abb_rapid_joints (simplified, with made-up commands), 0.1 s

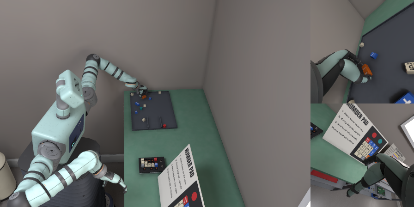R joints 78 103 -43 136 -120 89 -147, 420 -281 224, 0 0 -100, 100 0 0, 81, tips 13 -10 103, 18 89 104, 3 90 105. L joints 99 128 -126 111 -148 46 -105, 328 648 21, 4 5 -100, -58 -81 -7, 19, tips 13 -16 104, 13 -60 105, 5 -36 54. Torso joints 201. Camera 722 -985 1331, -14 76 -63, 98 21 3
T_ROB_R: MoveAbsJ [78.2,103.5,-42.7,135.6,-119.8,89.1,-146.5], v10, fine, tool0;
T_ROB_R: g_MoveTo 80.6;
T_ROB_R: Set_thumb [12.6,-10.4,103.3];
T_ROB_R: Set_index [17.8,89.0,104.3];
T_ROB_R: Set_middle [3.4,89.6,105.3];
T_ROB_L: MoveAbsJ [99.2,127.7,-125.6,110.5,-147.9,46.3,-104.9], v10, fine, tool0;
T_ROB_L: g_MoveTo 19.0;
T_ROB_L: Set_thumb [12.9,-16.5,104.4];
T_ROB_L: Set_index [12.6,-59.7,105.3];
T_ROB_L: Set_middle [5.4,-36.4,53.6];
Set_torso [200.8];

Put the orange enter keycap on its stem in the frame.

T_ROB_R: Set_thumb [12.6,-10.3,103.3];
T_ROB_L: MoveAbsJ [98.2,129.1,-122.7,111.3,-145.8,47.7,-108.1], v150, fine, tool0;
T_ROB_L: g_MoveTo 4.6;
T_ROB_L: Set_thumb [13.6,-25.7,102.7];
T_ROB_L: Set_index [13.6,-51.0,103.5];
T_ROB_L: Set_middle [5.4,-37.4,52.6];
